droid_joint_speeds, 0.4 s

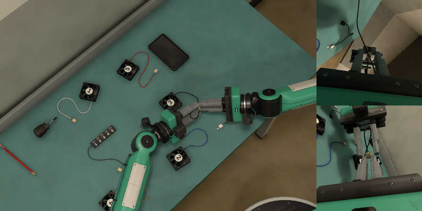R joints 66 26 -81 110 -163 25 -11, 587 134 102, 48 86 -17, 45 -7 89, 9. L joints 55 61 -62 106 145 -39 39, 584 161 106, 20 -96 -18, 44 -8 90, 26. Torso joints 497. Base. Camera 143 454 1489, 34 -13 -93, -44 -90 -4

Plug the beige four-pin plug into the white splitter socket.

[0.00, 0.00, 0.00, 0.00, 0.00, 0.00, 0.00, 1.00, 0.00, 0.00, 0.00, 0.00, 0.00, 0.00, 0.00, 1.00, 0.000, 0.000, 0.000, 0.000]
